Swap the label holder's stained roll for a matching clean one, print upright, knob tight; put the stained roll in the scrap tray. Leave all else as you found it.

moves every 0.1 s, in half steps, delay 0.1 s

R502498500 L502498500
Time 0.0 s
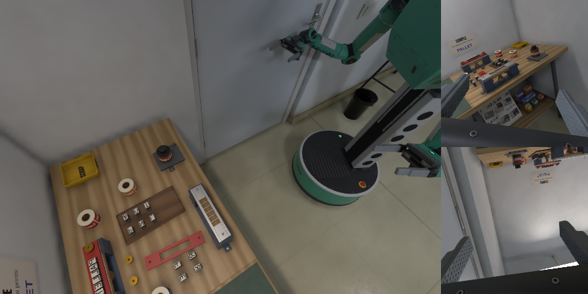C557 R576656490423507436564502423110e701689545 L624636328401510508511542590110e731693367

hold
L498498498498498502500
L491494494493498503500
L482492490489496504500e490498481
L474488486483494503500e489498475
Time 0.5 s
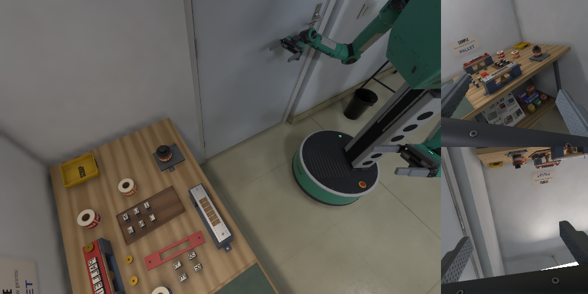C557 R576655490423507436564502423110e701689545 L622635327401509506510545589110e730693367

L467484483478492506500e483496472
L461478480472490506500e476496468
L455474478468488508500e473496462
L449468479461488510500e470494457
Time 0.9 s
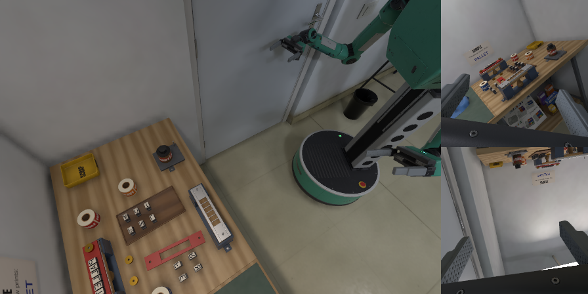C557 R576655490423507436564502423110e701689545 L614632324400506499503560580110e727692361

L444460482455486511500e467490452
L442452486449486512500e464486449
L440444492444486515500e460484445
L439438499437484517500e459482442
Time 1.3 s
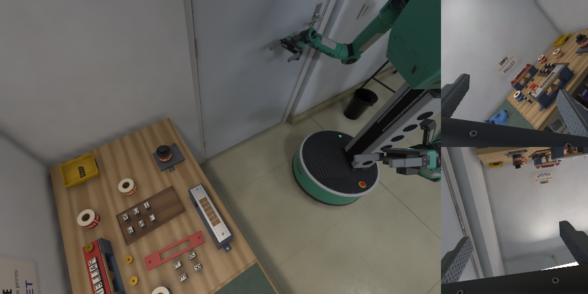C557 R576655490423507436564502423110e701689545 L602623320401496489491583555110e720690351

L439430510429484518500e458476438
L442422525422484521500e456470436
L447420540415486523500e457466434
L449422559409488524500e457460432
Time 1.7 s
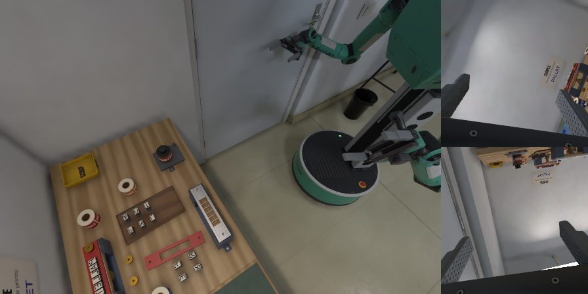C557 R576656490423507436564502423110e701689545 L587607324405472486472596495110e709684335

L455428576405490525500e457454430
L462438596398492528500e461448431
L468456614391494530500e464442429
L473480627387498532500e466436429
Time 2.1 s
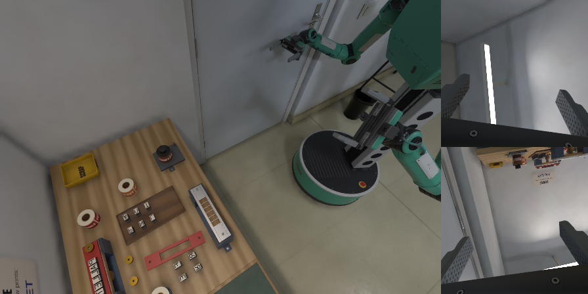C557 R576655490423507436564502423110e701689545 L579595340412453505460568439110e702676324

L480510635385502531500
L488542634381506530500e473426433
L496576626379510530500e477422436
L506602616375516531500e478416438
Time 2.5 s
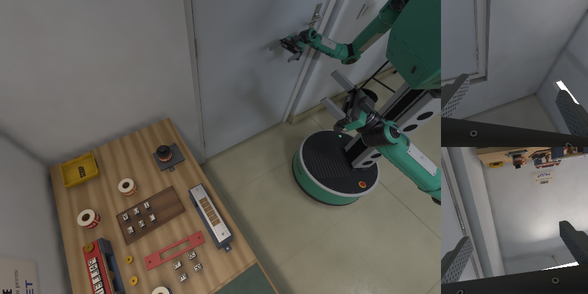C557 R576655490423507436564502423110e701689545 L574599367423455546452492413110e696663311

L520604600377520533500e473412441
L532588582382524537500e470412449
L536570563390526538500
L535556538400526538500
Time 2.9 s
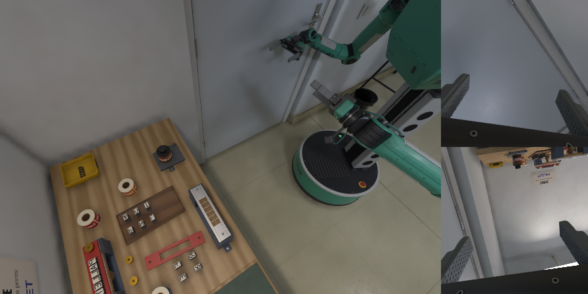C557 R576655490423507436564502423110e701689545 L579621388442501581457415470110e689642297

L528554512407522536500
L523556486410518530500e485426474
L516554464413514527500e491426476
L510548445417512526500e498432479
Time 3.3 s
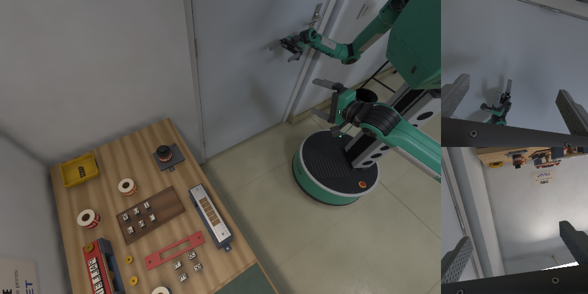C557 R576655490423507436564502423110e701689545 L583631388448537577476407529110e686630292

L505540429422510522500e504440482
L501532416426506519500e510446484
L499522408431504518500e513452486
L499512406436500515500e517456487
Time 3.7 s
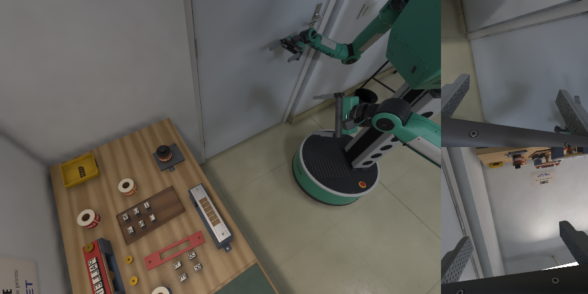C557 R576656490423507436564502423110e702689545 L584640372444565551492435575110e688616288

L501504408442498512500e516462491
L502498413447498509500e516464491
L501492416453496509500e516470493
L502488423460494508500e515476495
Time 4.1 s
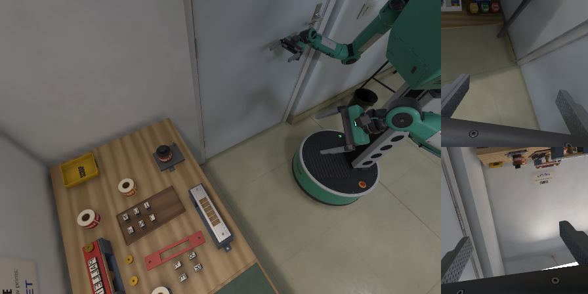C557 R576656490423507436564502423110e701689545 L583641352438575522496470595110e692607286

L506488434464496507500e517484495
L506486444471496504500e513486497
L505488456477496503500
L505490468483496503500
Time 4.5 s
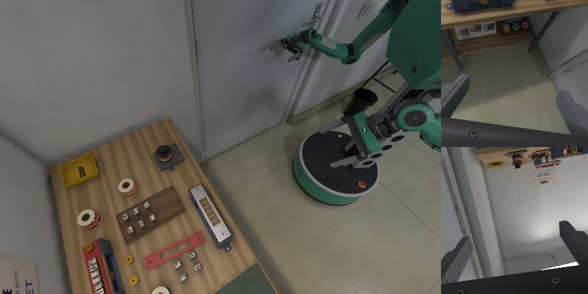C557 R576655490423507436564502423110e701689545 L584639339434575501494493600110e696603284

L504494480489498502500
L504494491
hold
hold
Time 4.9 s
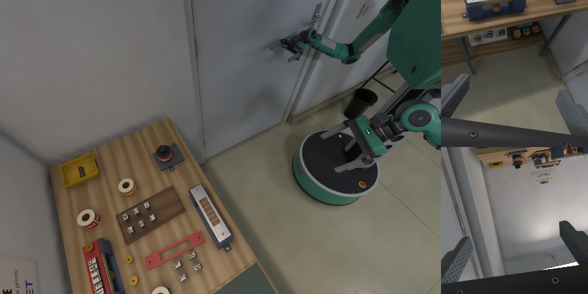C557 R576655490423507436564502423110e702688545 L584638334434575495493500600110e698602284

hold
hold
hold
L503496505
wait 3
B501501499
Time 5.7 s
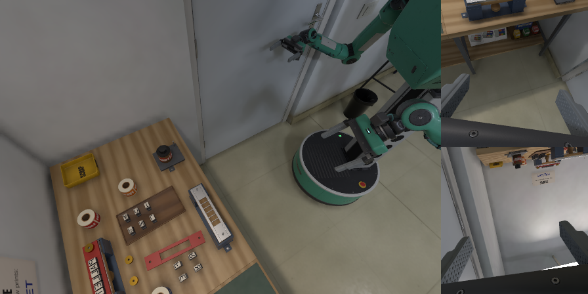C557 R576655490423507436564502423110e702689545 L585637335434575496493499600110e697602284

B503504498
B507509495
B511515492
L500500498 B515521488
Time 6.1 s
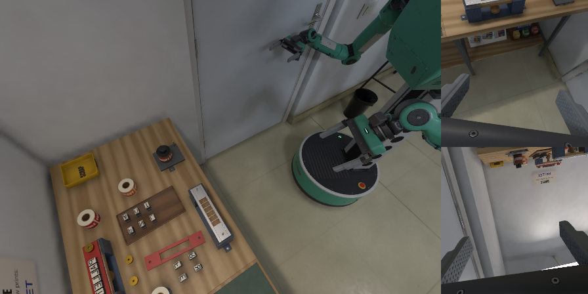C557 R575655490423507437563502423110e701689543 L582637334433574496494500600110e695602283

B519526486
B523530483
B527534480
B530539478
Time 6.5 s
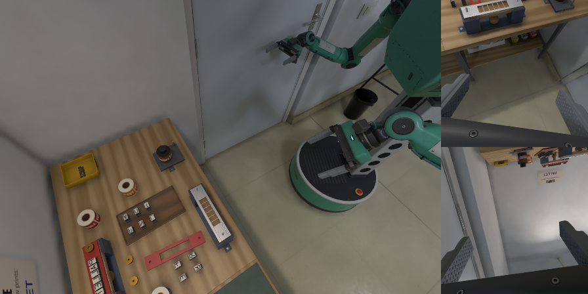C557 R569655484420507440560502420110e698688534 L569637329433575499498500600110e681602273

B533543476
B536547473
B539550471
B541553470
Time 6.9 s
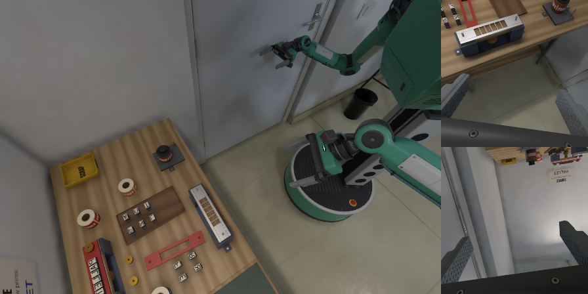C557 R559655477416507446554502416110e691689517 L548637322433575504505500600110e657602259

B543554469
B544556467
B546558466
B546560466
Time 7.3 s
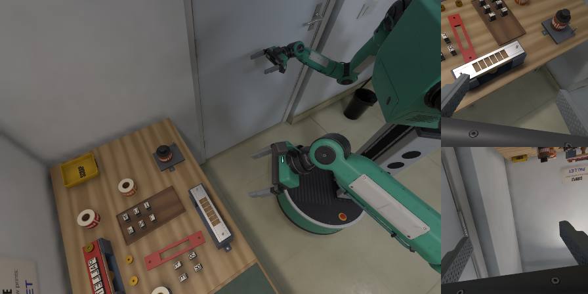C557 R543655468411507456545502411110e678689492 L516637315434575511516499599110e614602239

B547560466
B547560466
B547560466
B546559466
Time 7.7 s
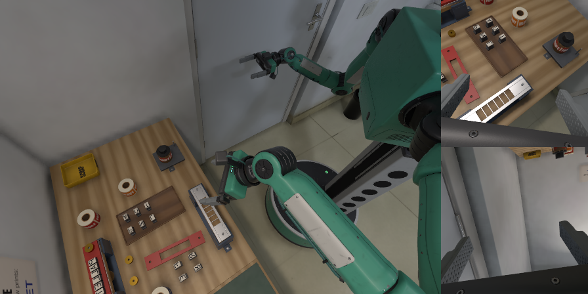C557 R529655460407507463537502407110e667688475 L489637310436575517524499597110e584602228

B545557467
B543555468
B541553469
B540551471
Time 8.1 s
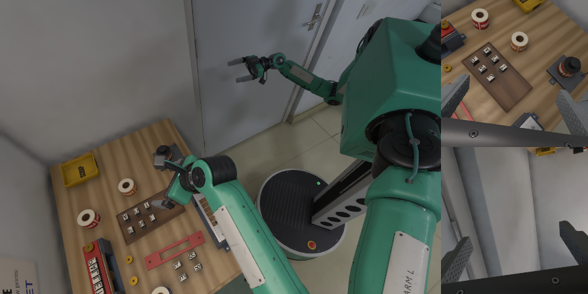C557 R514655455404507472528502404110e653688456 L459637309438575523534499594110e546602218

B537547473
B534544475
B531540477
B528536479
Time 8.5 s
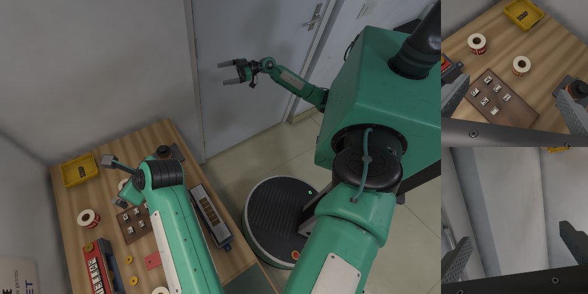C557 R499655451402507481519502402110e636688439 L432637311440575528542499591110e507602212

B524531482
B520527485
B516522488
B512517490
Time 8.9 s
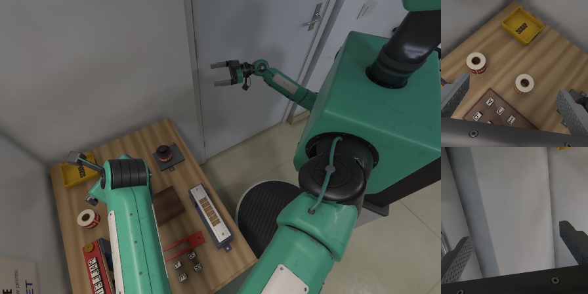C557 R492656450401507485515502401110e629688432 L419638312441575531545499589110e491602211

B508511494
B504506497
hold
hold
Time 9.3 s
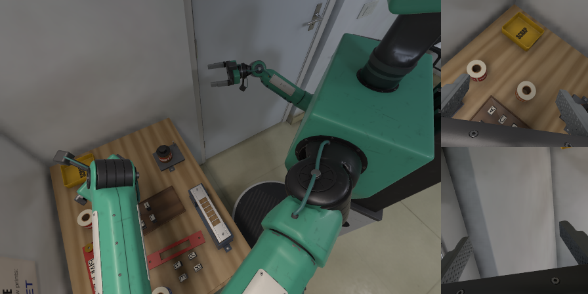C557 R489655449401507487514502401110e625688429 L414637313441575532547499588110e483602210

hold
hold
hold
R503502501 L503502501
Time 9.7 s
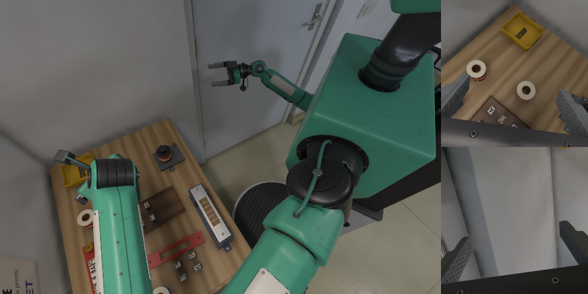C557 R489655449401507487514502401110e625688429 L415637313441575532547499588110e483602210

R504512500e498514501 L504512500e499516503
R504528500e498532501 L504526500e498532501
R503542501e498544501 L503540501e499544503
R501550502e500544500 L501548502e499546503
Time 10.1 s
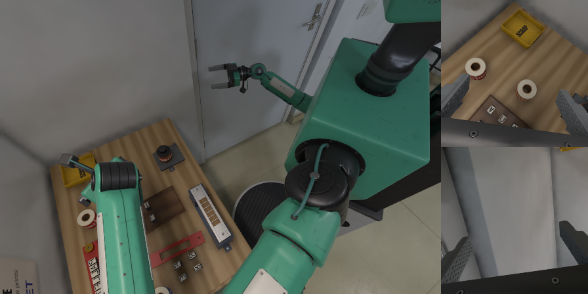C557 R490660449401507487514502401110e625691428 L415642313441575532547499588110e483605210

R502550499e502544499 L503550501e498546501
R502548499e500544500 L504546499e498546501
R503542501e498544501 L504542499e498546501
R503542501e498544501 L502540499e499544503
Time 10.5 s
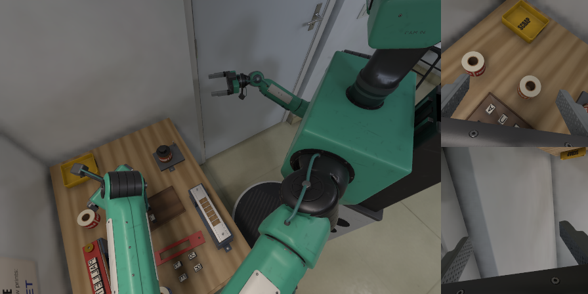C557 R489671449401507487514502401110e626701428 L415652313441575532547499588110e483614210

R503542501e498544501 L503542501e497544503
R502544499e498544501 L503542501e499546503
R502540499e498544501 L503540501e499546503
R503538501e498542501 L502538499e498544501
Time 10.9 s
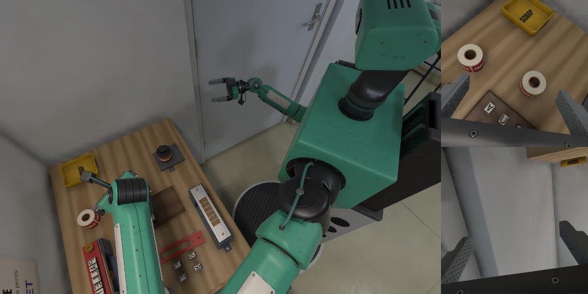C557 R489680449401507487514502401110e626710428 L415662313441575532547499588110e483623210

R503538501e498542501 L502538499e498542501
R503534501e496542501 L503532501e499542503
R502522499e493536505 L503520501e497534503
hold
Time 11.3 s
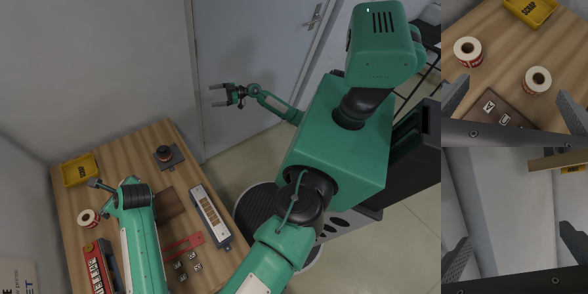C557 R490688449401507487514502401110e625719428 L415669313441575532547499588110e483632210

hold
hold
hold
R503500501
E505506
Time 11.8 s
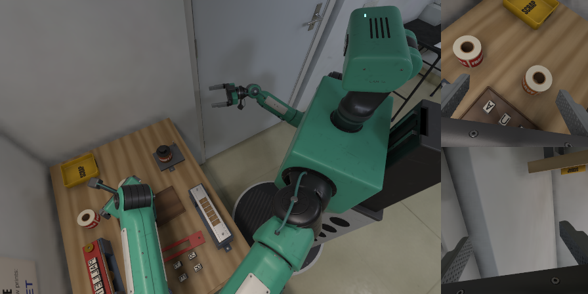C557 R489688449401507487514502401110e625721429 L415670313441575531547499588110e483634210

E524526
E550556
E573580
E579587
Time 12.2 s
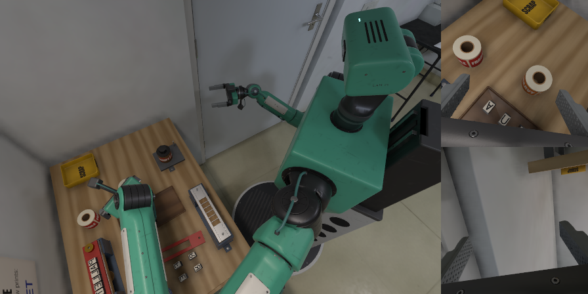C557 R490688449401507487514502401110e625721429 L415670313441575532547499588110e483634210

E563570
hold
hold
hold
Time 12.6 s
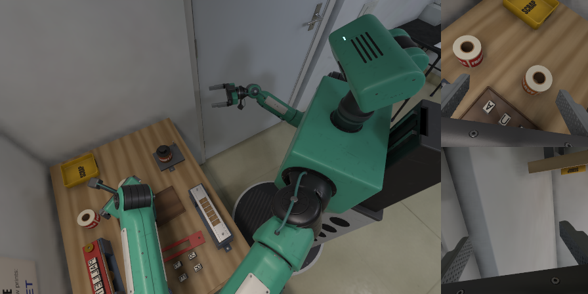C557 R490688449401507487514502401110e625721429 L415670313441575532547499588110e483634210

hold
hold
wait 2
R494496492498502496500
R486494486494504490496
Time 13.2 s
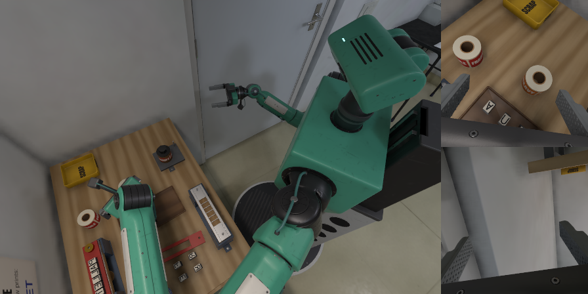C557 R490688449401507487514502401110e625721429 L415670313441575532547499588110e483634210

R473492473490506480500
R463490463487508472496
R449486453483510464500
R441482443479514455496
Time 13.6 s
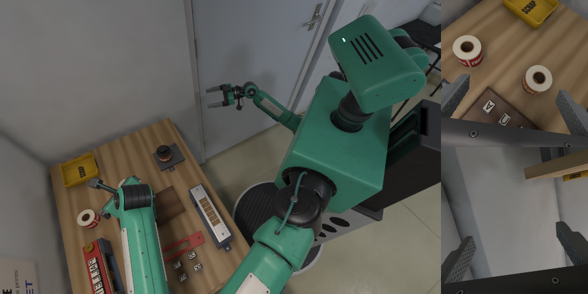C557 R484687444402519490509494401102e614724425 L415670313441575531547499588110e483634210

R433480436477516449500
R434480430475518447495
R436480426475518449500e342456492
R440480423477520451496e361440521
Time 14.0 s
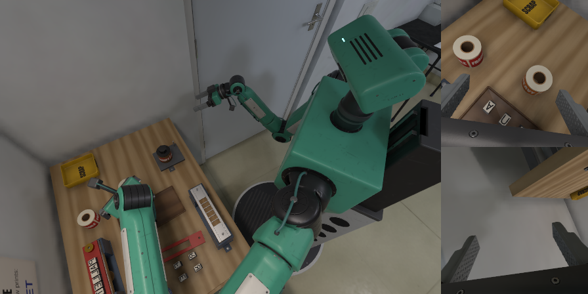C557 R470683431414550495493478403093e583721421 L414670313441575531547499588110e483634210

R444482421479522455500e377428541
R446484419481522458494e387420539
R450486415481524460500e391416525
R450484411481524462495e396410514
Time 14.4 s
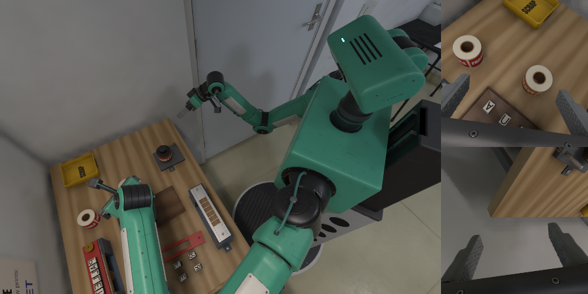C557 R457680414434575497470469410083e556708426 L415670313441575531547500588110e483634210

R452486409483526464500e402410502
R454486409485526466494e408406490
R458488409485528468500e416408480
R458488407487528470496e423406470
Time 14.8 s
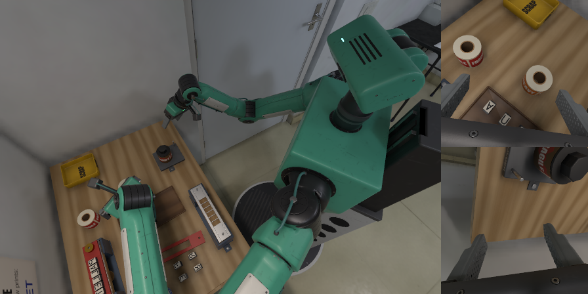C557 R447677396456590498445471421072e535689427 L415670313441575531547499588110e483634210

R464490411489526472500e433412464
R468488421491522476500e443418461
R477492441492518484500e461436471
R485494460494512490500e474452483
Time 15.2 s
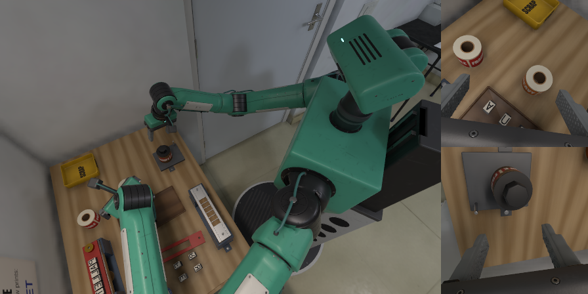C557 R438676378475597498426480436068e521670420 L415670313441575531547499588110e483634210

R494496482e488474494
R500496496498502500497
R502498500498500500497
hold
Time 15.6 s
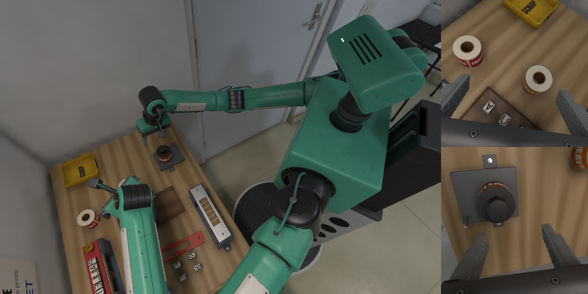C557 R436675372479598498422482441065e518664418 L415670313441575532547499588110e483634210

hold
hold
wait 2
R504496502
R506496502
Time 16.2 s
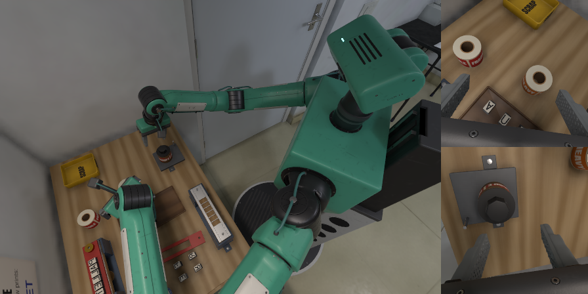C557 R436675372480598497422482440065e518664418 L415670313441575532547499588110e483634210

R506496502
hold
hold
R506500500500496498500
R508506496502492494492e496486506
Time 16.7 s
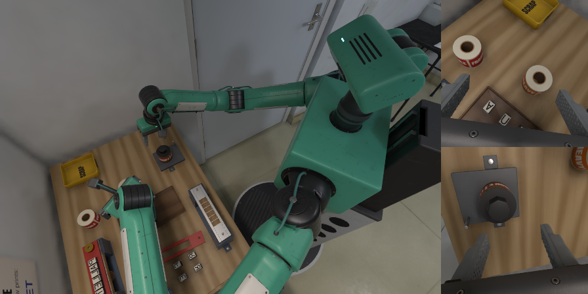C557 R436675372480598497422482441065e518664418 L415670313441575532547499588110e483634210

R514512494504486490500e494476512
R518516492504480486493e492470510
R520518492504476482500e492468506
R520520490504476482496e490468502
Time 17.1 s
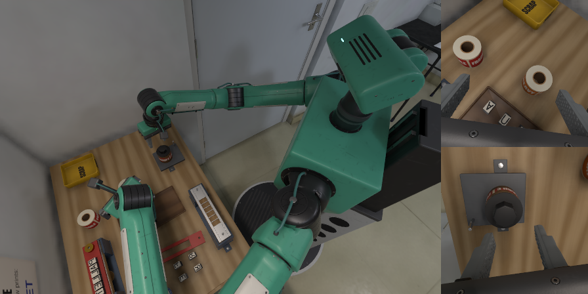C557 R438677371487599498427489433050e517660420 L415670313441575532547499588110e483634210

R518520492504478484500e492474500
R514518494502484488500e494482498
R510520496502490494500e498492500
R506524498e500498502
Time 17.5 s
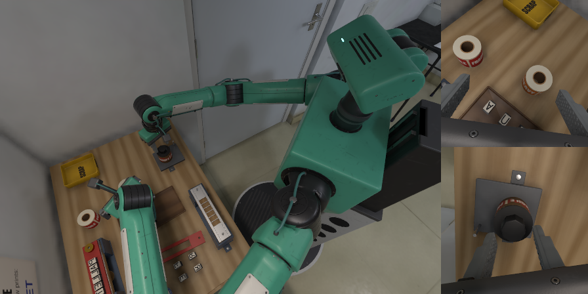C557 R442682370499600500437499422046e515655421 L415670313441575532547499588110e483634210

R504524502e502500506
R502520502498500500497e500498504
R502512502e500498502
hold
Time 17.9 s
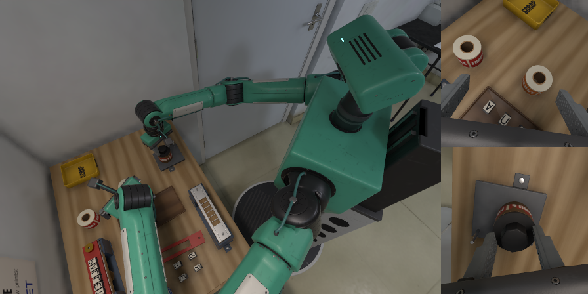C557 R442687369500600500439500421045e516655422 L415670313441575532547499588110e483634210

hold
R504498500500500500478
hold
hold
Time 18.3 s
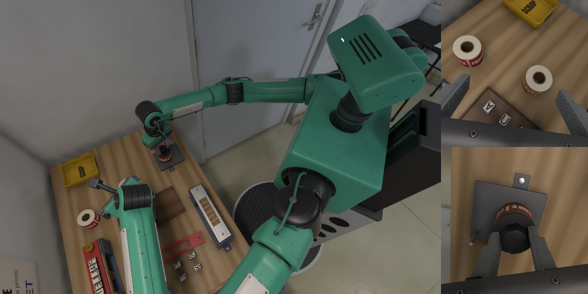C557 R442688369500600500439500421033e516655423 L415670313441575532547499588110e483634210

hold
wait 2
R502498500500456500500e494468510
R502498500500410502500
R502498500500388502500
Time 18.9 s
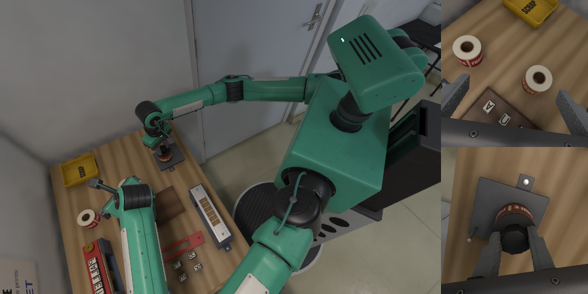C557 R442688369500600500455500411032e516653424 L415670313441575532547499588110e483634210

R502498500500386502500
R500498500500386502500
R500498498500386502500
R500498498500386502500
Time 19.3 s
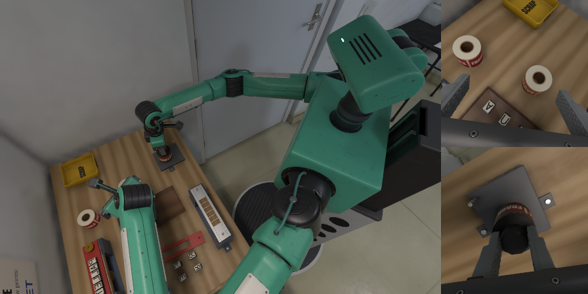C557 R442688370500600500535500406032e515647426 L415670313441575532547499588110e483634210

R502498498500388502500e498494498
R502498498498388502500
R502498496498386502500
R502498496498386502500
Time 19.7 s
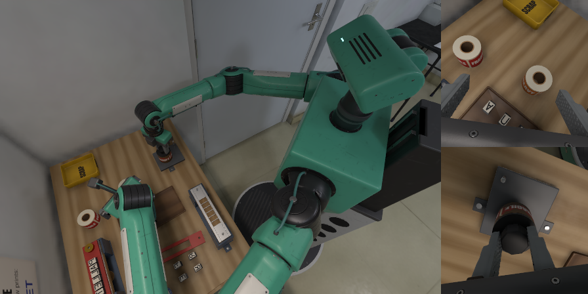C557 R442688370500600500592500460032e515645427 L414670313441575532547499588110e483634210

R502498496498386502500
R502498496500386502500
R504498496500388502500
R504498496498388502500
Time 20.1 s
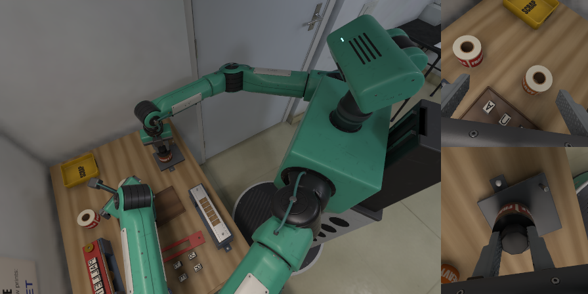C557 R442688370500600501592499540032e514641428 L415670313441575532547499588110e483634210

R504498496498386502500
R504498496498386502500e500502498
R506498496498386502500
R506498496498388502500
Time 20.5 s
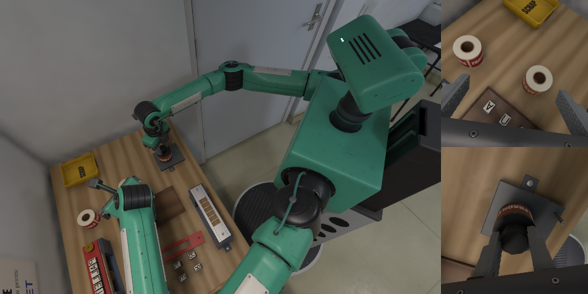C557 R441688370500600501534499594032e514639428 L415670313441575532547499588110e483634210

R506498498498394500500
R506498498498428500500
R506498498498466500500
hold
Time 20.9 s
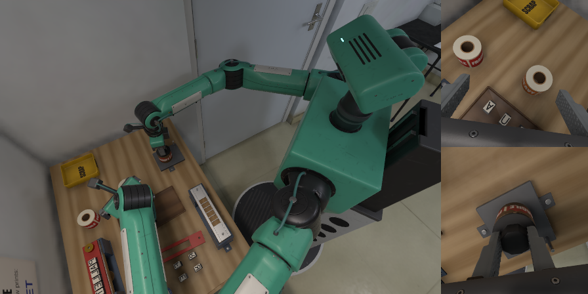C557 R441688370499600501473499596032e514638428 L415670313441575532547499588110e483634210

hold
R504498500500500500500
hold
hold
hold
R502498500500500500500
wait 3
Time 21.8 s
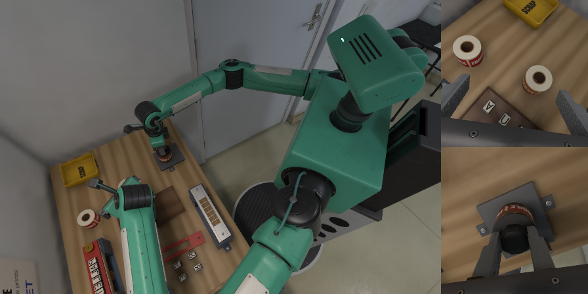C557 R441688370499600501471499596032e514637428 L415670313441575532547499588110e483634210

R504498500500500500511
R504498500498502500500
R504498500498510500500
R504498500498548500500
R504496500500590498500
